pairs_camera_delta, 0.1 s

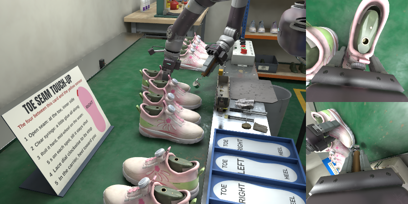R 239 -139 1223, -58 81 -12, 55 49 68, 22. L 55 -84 1194, -18 87 47, 20 -43 88, 68. Base. Camera 512, 0 -89 -46

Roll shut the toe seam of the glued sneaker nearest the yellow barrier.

R: position x=+15 y=+2 z=-13 rotation rx=-0.6 ry=+3.2 rz=+2.2 grip=-9 | L: position x=+4 y=+9 z=+4 rotation rx=+0.9 ry=-0.5 rz=-0.8 grip=-10 | base forward=+0 left=+0 turn_left=+0.0
